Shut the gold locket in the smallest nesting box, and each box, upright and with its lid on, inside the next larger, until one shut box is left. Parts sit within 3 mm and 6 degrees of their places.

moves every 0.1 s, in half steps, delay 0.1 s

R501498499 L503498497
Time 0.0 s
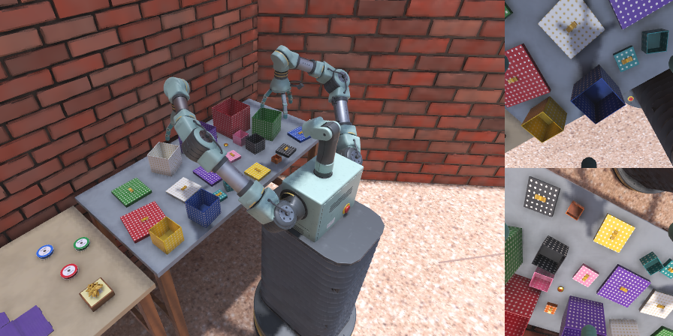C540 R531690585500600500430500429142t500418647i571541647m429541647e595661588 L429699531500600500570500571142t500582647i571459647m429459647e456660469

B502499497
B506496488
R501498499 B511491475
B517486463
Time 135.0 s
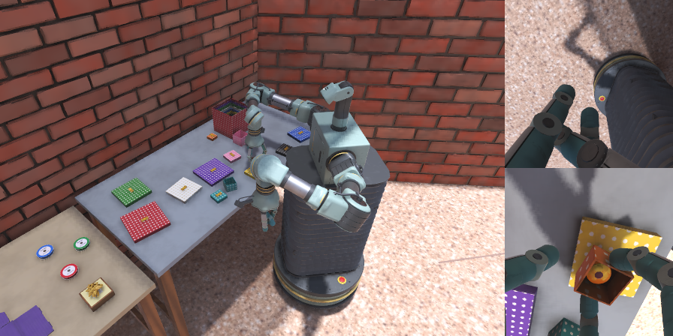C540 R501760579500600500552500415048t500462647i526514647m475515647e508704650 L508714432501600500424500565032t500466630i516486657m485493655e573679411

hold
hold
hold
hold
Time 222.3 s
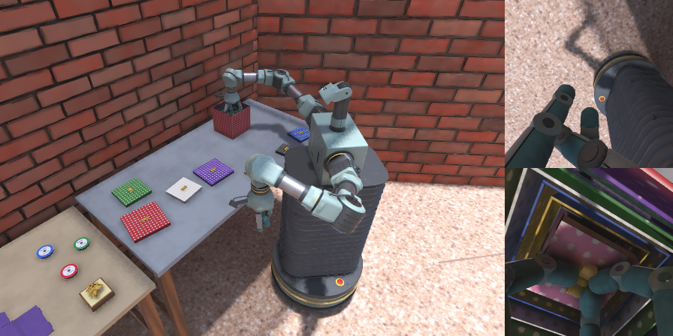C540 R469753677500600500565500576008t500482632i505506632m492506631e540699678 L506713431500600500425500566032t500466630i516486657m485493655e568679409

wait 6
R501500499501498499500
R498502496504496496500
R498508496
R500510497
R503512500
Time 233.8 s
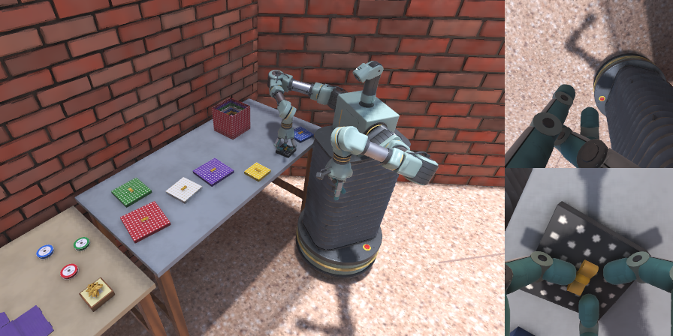C540 R545775617500600500419500558027t500480632i519511632m481511632e534703685 L576713468500600500413500549032t500466630i516486657m485493655e641679459

Rt500503500i496498500m504498500
Rt500503500i496498500m504498500
Rt500504500i496498500m504498500
R501500501t500499500i500499500m500499500
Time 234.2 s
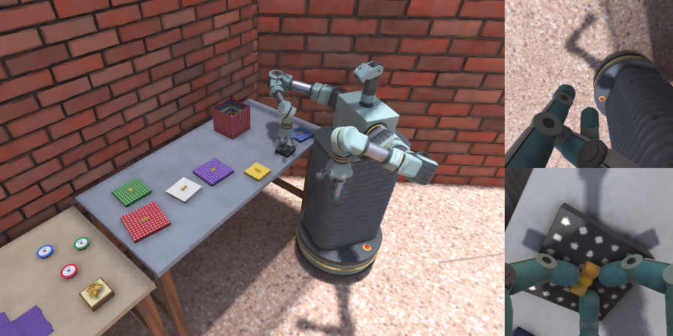C540 R545775617500600500419500558019t500483633i515509632m485509632e534703685 L576713468500600500413500549032t500466630i516486657m485493655e641679459

R501502501t500501499i498498498m502498498
R501504501t500503497i495496496m505496496
R501506501t500505497i493495495m507495495
Rt500505497i494496496
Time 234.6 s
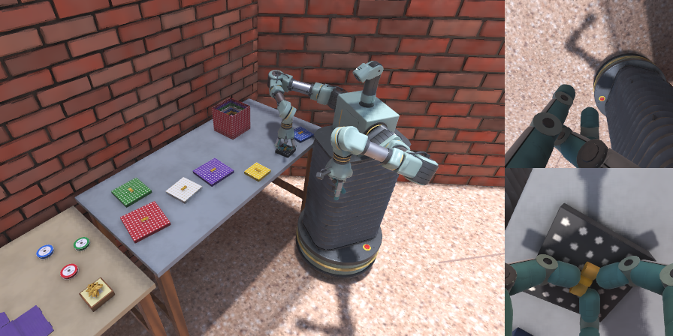C540 R545776617500600500419500558015t500483632i512508631m488508631e534703685 L576713468500600500413500549032t500466630i516486657m485493655e641679459

Rt500505498i495495497
hold
Ri497494498m503494498
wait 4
R501488501
R502472504
R496442507500504500500i498494497m502494497
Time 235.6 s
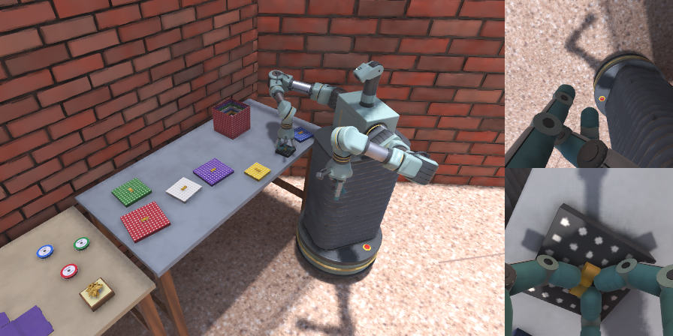C540 R545776617500600500419500558012t500484631i510508631m490508631e534703685 L576713468500600500413500549032t500466630i516486657m485493655e641679459

R485416516500512500500
R455408537500530500500
R424414561500548500500
R402422578500562500500
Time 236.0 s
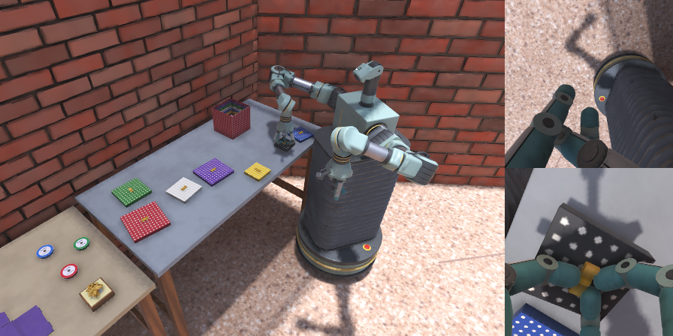C540 R542764619500600500423500564012t500483632i510507631m490508631e537696689 L576713468500600500413500549032t500466630i516486657m485493655e641679459

R394426587500568500500
R393428589500568500500
R393430586500568500500t500506497i499493497m501493497
R393430586500568500500
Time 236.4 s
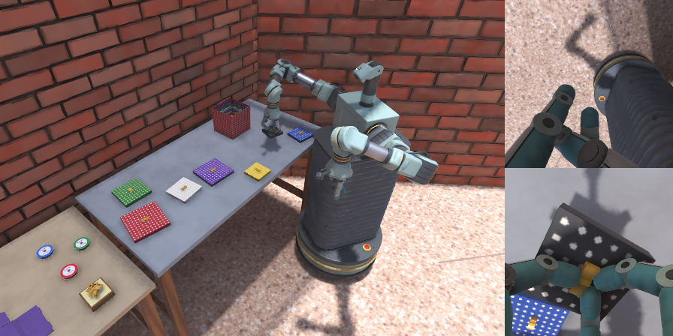C540 R524751633500600500452500588012t500483632i510507631m490508631e545692700 L576713468500600500413500549032t500466630i516486657m485493655e641679459

R393428586501570501500
R393428586501570501500
R393428586501568501500i496496496m504496496
R393430586501568501500
